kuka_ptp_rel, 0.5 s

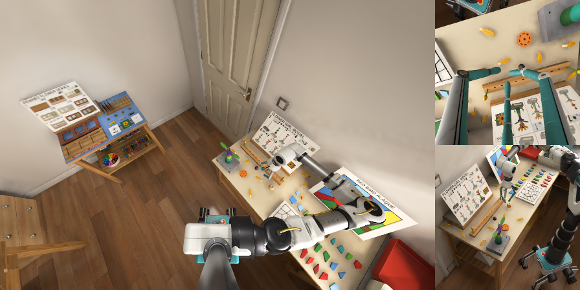R joints 80 81 -88 118 -95 78 -138, 394 -328 185, 6 6 -100, 99 -9 6, 26, tips 0 -25 199, 8 5 196, -21 12 199. Torso joints 419. Base. Camera 50 -10 1157, 49 1 -87, 2 -100 -1

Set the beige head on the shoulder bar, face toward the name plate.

PTP_REL {A1 -7.99, A2 7.11, A3 -4.12, A4 -5.47, A5 -3.07, A6 -8.50, A7 -15.04}
GRIP(26.3)
